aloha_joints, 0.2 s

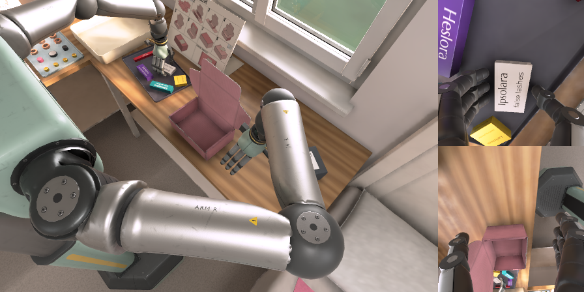R joints 102 58 -109 111 -71 11 -37, 483 -264 979, -2 21 -98, -100 0 2, 126, tips 0 -76 145, 23 74 147, 0 74 147, -23 74 147. L joints 80 32 -115 44 -62 14 -57, 635 397 801, -1 0 -100, 96 26 0, 65, tips 0 42 145, 23 -41 147, 0 -41 146, -23 -41 146. Torso joints 785. Base. Camera 148 -462 1696, 36 33 -87, 72 -69 3
[1.391, 0.557, -1.999, 0.775, -1.085, 0.249, -0.991, 0.51, 0.000, 0.042, 0.145, 0.023, -0.041, 0.147, 0.000, -0.041, 0.146, -0.023, -0.041, 0.146, 1.787, 1.016, -1.906, 1.935, -1.232, 0.194, -0.647, 1.00, 0.000, -0.076, 0.145, 0.023, 0.074, 0.147, 0.000, 0.074, 0.147, -0.023, 0.074, 0.147, 0.785, 0.000, 0.000, 0.000]

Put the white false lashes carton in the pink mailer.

[1.393, 0.573, -1.991, 0.803, -1.077, 0.229, -0.980, 0.44, 0.000, 0.037, 0.145, 0.023, -0.036, 0.147, 0.000, -0.036, 0.146, -0.023, -0.036, 0.146, 1.788, 1.016, -1.906, 1.936, -1.232, 0.194, -0.646, 1.00, 0.000, -0.076, 0.145, 0.023, 0.074, 0.147, 0.000, 0.073, 0.147, -0.023, 0.074, 0.147, 0.785, 0.000, 0.000, 0.000]
